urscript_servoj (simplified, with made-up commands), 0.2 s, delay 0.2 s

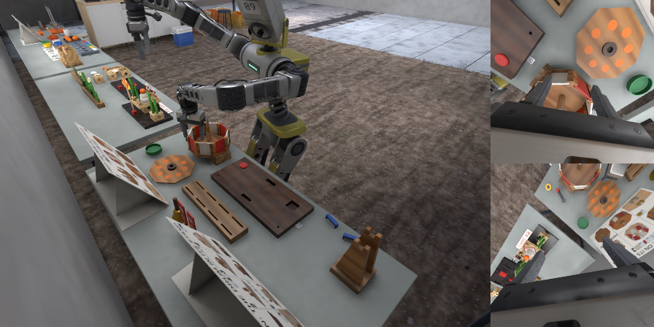R joints 127 26 -104 57 117 -110 52, 510 -210 472, 0 0 -100, 34 94 0, 110. L joints 97 17 -106 97 95 -76 -57, 415 23 165, 0 0 -100, 71 -71 0, 74. Torso joints 437. Base. Camera 623 1008 800, -33 -70 -63, -90 43 -1
right: servoj([2.2184, 0.4545, -1.8215, 0.9983, 2.0415, -1.9209, 0.9048])
right: rq_move(0)
left: servoj([1.6999, 0.3010, -1.8472, 1.6960, 1.6659, -1.3209, -0.9874])
left: rq_move(84)
set_torso([0.437])
set_base([0.000, 0.000, 0.0000])

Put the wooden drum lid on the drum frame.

right: servoj([2.2187, 0.4538, -1.8213, 0.9963, 2.0419, -1.9219, 0.9040])
left: servoj([1.5720, 0.1121, -1.8741, 1.1563, 1.6988, -1.2880, -0.8817])
